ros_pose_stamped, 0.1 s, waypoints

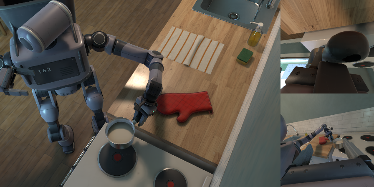R 298 -99 339, 36 93 -7, 93 -36 -1, 94. L 491 326 100, 19 -42 -89, 92 39 2, 31. Camera 1129 151 1362, -52 15 -84, 29 96 -1
right_pose: {position: {x: 0.2977, y: -0.0985, z: 0.3393}, orientation: {x: -0.605, y: -0.412, z: -0.561, w: 0.387}}
right_gripper: {position: 0.0940}
left_pose: {position: {x: 0.4906, y: 0.3264, z: 0.1005}, orientation: {x: 0.539, y: 0.808, z: -0.126, w: 0.203}}
left_gripper: {position: 0.0306}

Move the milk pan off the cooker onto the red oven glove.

right_pose: {position: {x: 0.2975, y: -0.0987, z: 0.3392}, orientation: {x: -0.605, y: -0.412, z: -0.562, w: 0.386}}
left_pose: {position: {x: 0.4859, y: 0.3276, z: 0.1067}, orientation: {x: 0.526, y: 0.814, z: -0.130, w: 0.210}}
left_gripper: {position: 0.0204}
